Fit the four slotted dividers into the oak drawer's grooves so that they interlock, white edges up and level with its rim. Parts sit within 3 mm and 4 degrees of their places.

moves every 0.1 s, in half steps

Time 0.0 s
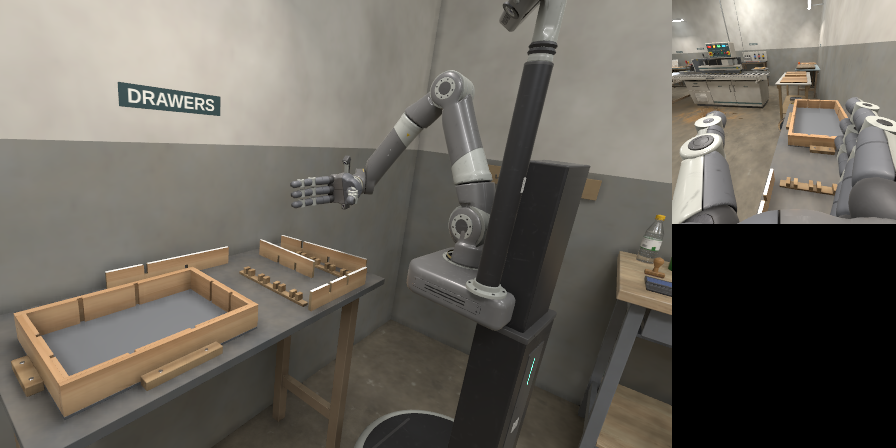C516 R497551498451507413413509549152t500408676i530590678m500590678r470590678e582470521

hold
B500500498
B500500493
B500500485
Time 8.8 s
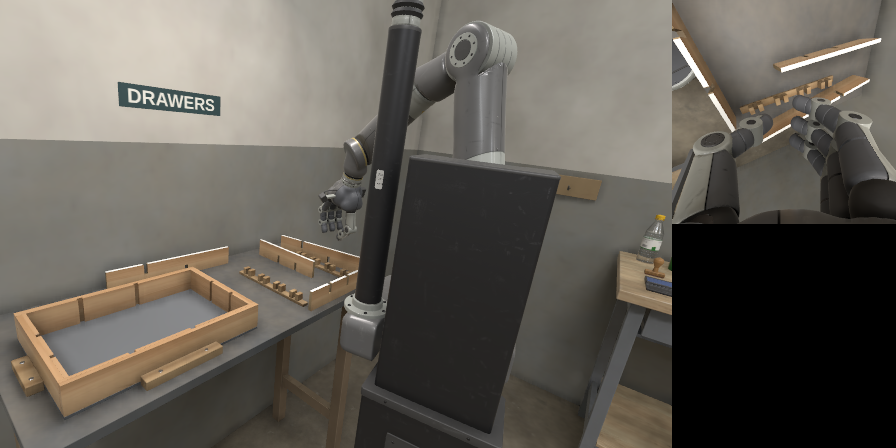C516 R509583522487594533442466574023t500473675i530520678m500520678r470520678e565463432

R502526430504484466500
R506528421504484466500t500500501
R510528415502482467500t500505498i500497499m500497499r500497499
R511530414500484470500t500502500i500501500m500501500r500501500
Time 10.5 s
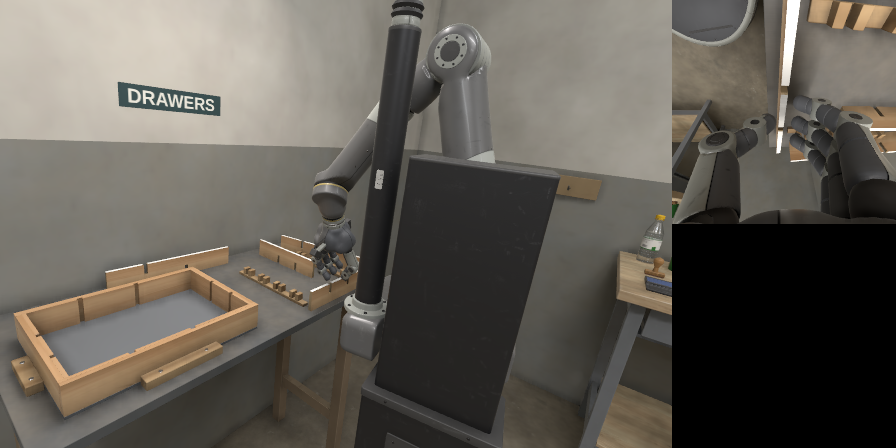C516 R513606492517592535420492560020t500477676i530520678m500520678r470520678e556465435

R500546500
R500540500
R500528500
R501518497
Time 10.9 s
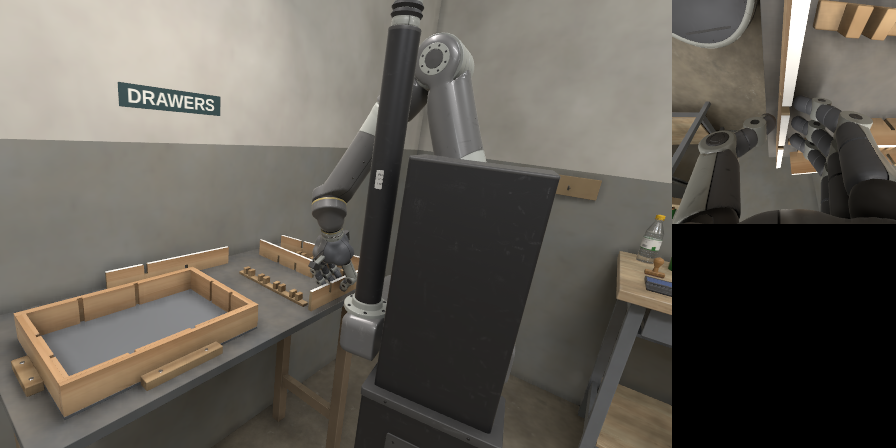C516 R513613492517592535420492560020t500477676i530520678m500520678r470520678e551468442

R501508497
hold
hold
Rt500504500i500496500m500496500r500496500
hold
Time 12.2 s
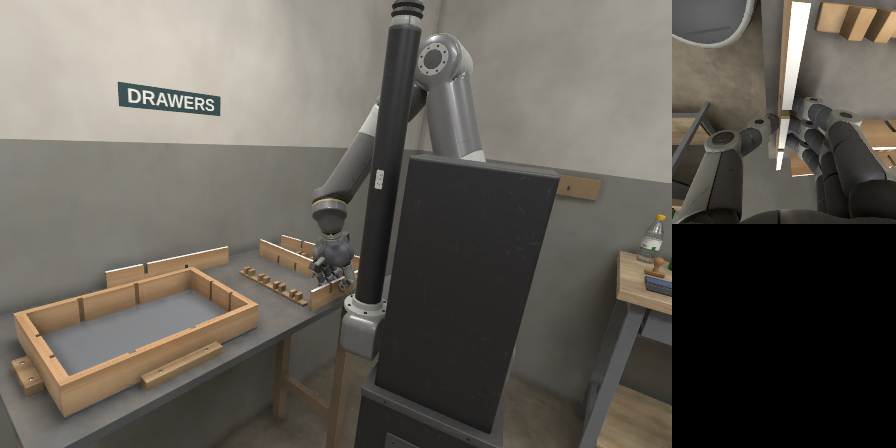C516 R513614492517592535420492560006t500482676i530511678m500511678r470512678e551468442

Rt500522489i500492495m500492495r500490496
Rt500521490m500491496
Rt500520491i500491496r500490496
hold
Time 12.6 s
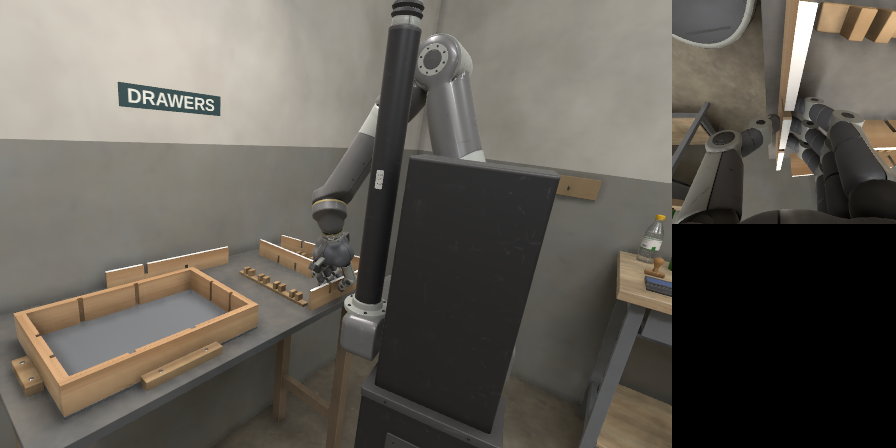C516 R513614492517592535420492560003t500485675i530512677m500511677r470511677e551468442

Rm500490496
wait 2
R500484500
R500466500
R500440500
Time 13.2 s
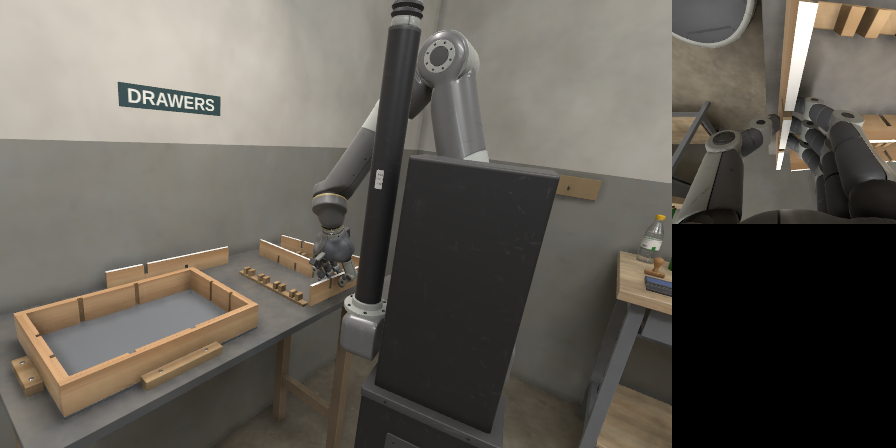C516 R513609492517592535420492560003t500485675i530512677m500511677r470511677e553467439

R499420498500498500500
R484410488501492502500
R467416477503484501500
R444446465502476499500
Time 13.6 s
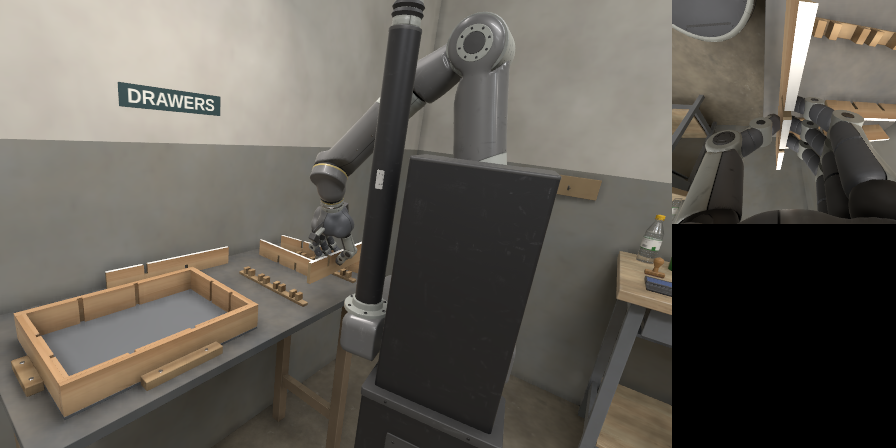C516 R508591489512592537415490552003t500485675i530512677m500511677r470511677e562463424

R430480457500468500500
R423498452500464500500
R422500450500464500500
R422500450500464500500
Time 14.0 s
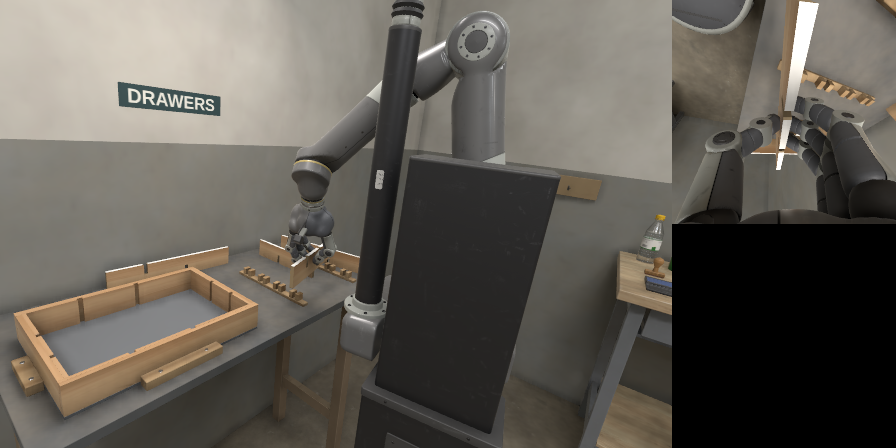C516 R491590478503592540404491528003t500485675i530512677m500511677r470511677e560463423

R423500452500464500500
R423500452498462501500
R423500452499462503500
R423500452499464503500
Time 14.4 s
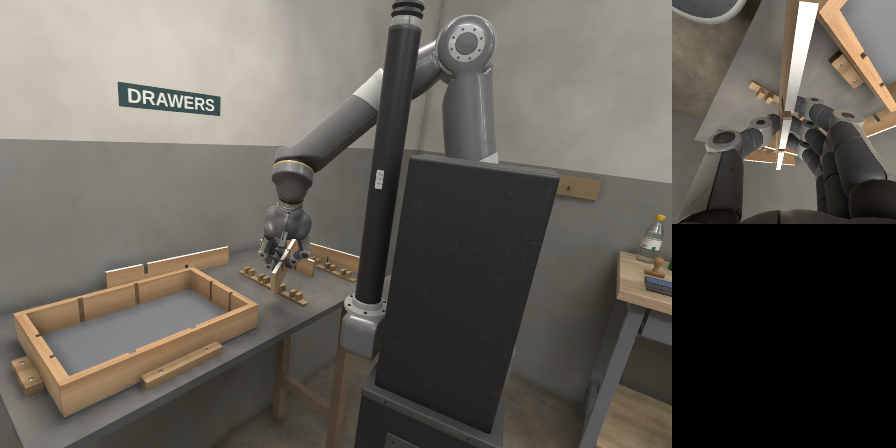C516 R473590467491592539400491500003t500485675i530512677m500511677r470511677e555464427

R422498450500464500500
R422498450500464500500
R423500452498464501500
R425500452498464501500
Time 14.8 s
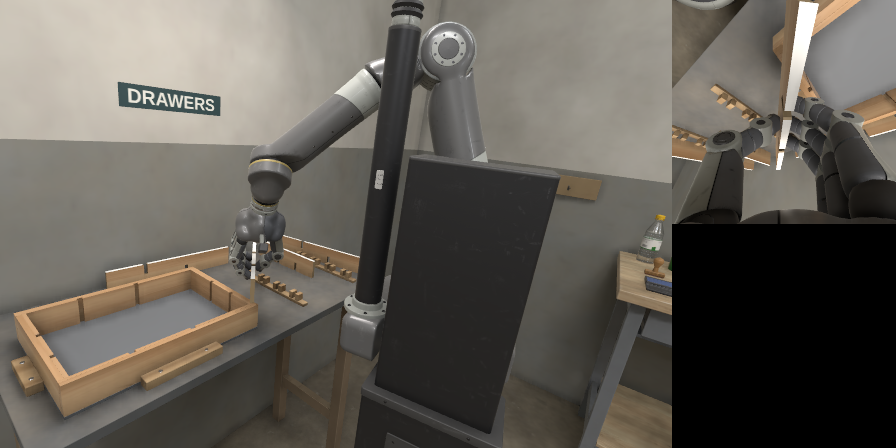C516 R455590457482592534404491473003t500485675i530512677m500511677r470511677e548466432

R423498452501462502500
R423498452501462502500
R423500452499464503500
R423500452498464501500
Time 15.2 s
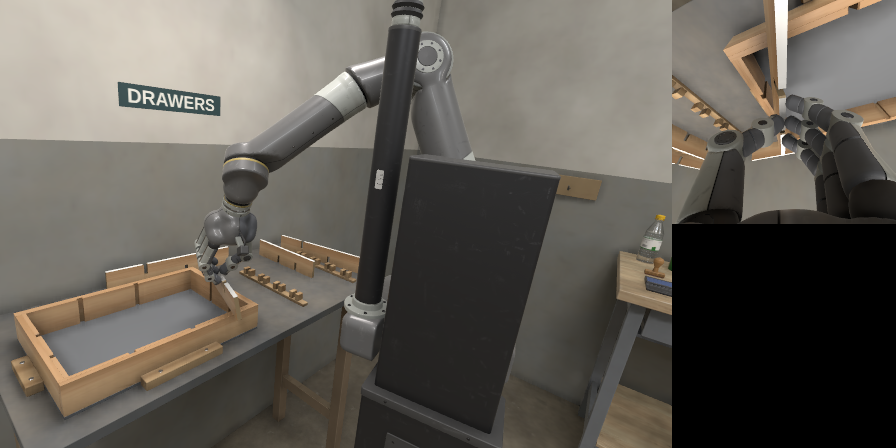C516 R438590446472592528415491447000t500492672i530507676m500510677r470505675e539470437

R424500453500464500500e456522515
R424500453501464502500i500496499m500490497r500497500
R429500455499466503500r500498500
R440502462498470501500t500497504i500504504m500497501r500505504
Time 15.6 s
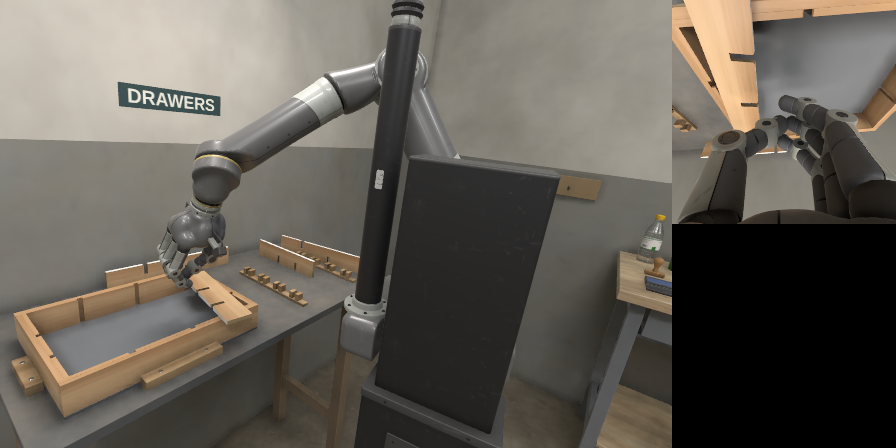C516 R421590436466592520432491427000t500494672i530502674m500512678r470501674e529476441

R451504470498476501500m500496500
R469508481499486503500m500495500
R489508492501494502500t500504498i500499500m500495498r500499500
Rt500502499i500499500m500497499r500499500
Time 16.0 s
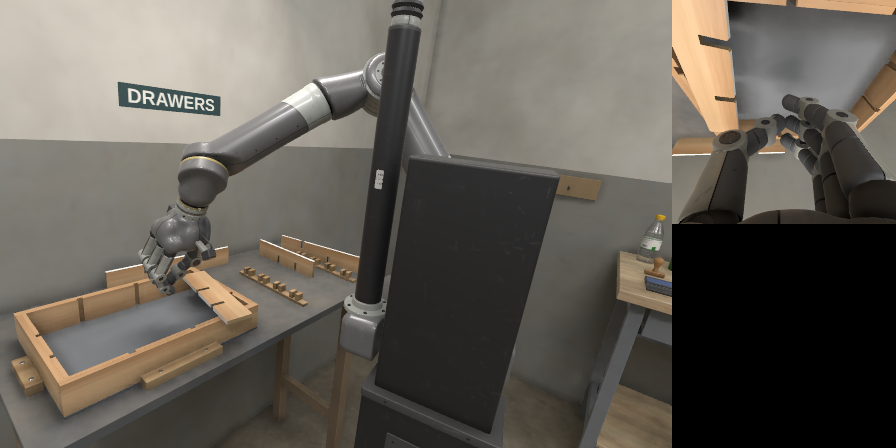C516 R416592432464592517439491421000t500491675i530505677m500510679r470506677e524480443

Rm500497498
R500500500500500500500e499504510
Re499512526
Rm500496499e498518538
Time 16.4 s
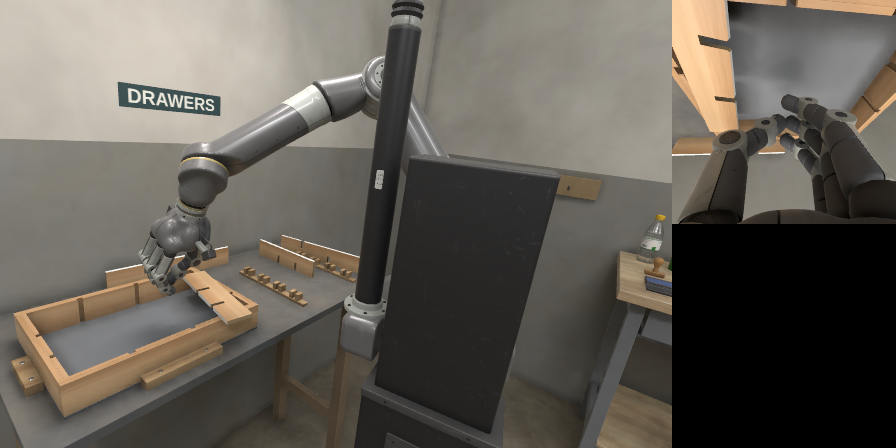C516 R416592432464592517440491421000t500491675i530505677m500511679r470505677e523481445

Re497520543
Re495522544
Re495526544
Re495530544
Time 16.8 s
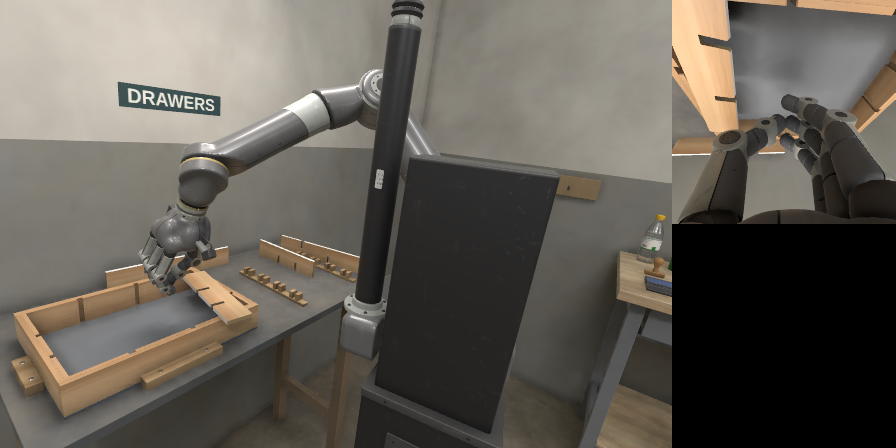C516 R416592432464592517439491421000t500491675i530505677m500511679r470505677e523486455

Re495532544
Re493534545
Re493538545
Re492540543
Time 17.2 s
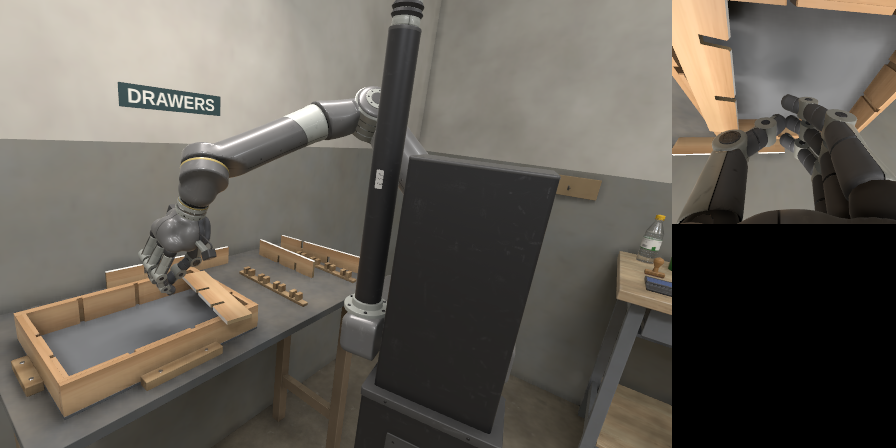C516 R416592432464592516440491421000t500491675i530505677m500511679r470505677e522493465

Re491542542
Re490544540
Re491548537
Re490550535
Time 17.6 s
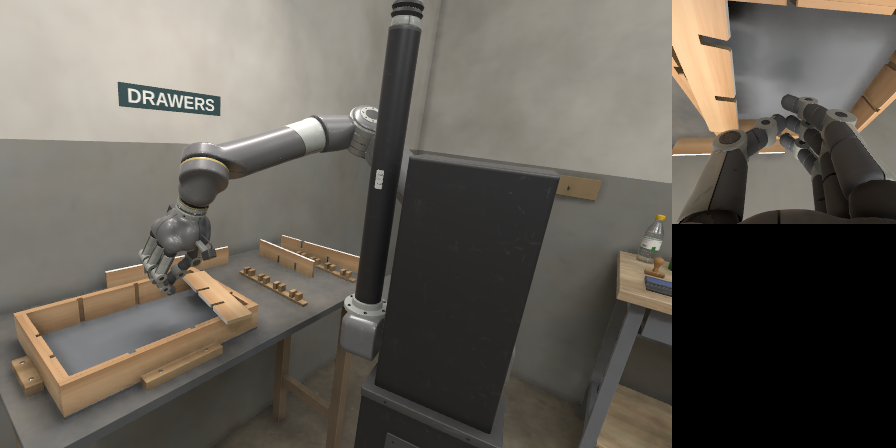C516 R416592432464592516440491421000t500491675i530505677m500511679r470505677e520503474

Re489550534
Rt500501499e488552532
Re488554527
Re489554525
